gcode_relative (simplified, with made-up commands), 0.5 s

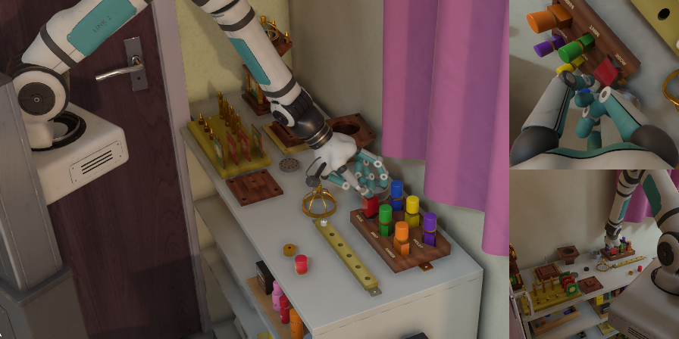R 541 -413 97, 30 -54 -79, 71 68 -20, 14, tips 0 -12 145, -22 7 87, -9 -14 111, -8 14 148, -39 -13 146. Base. Camera -594 -1286 1115, 57 61 -55, 69 -72 -8

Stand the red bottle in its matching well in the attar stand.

G91 G1 X-0.2 Y-2.4 Z-2.9 A2.1 B-4.4 C6.5 S0.6
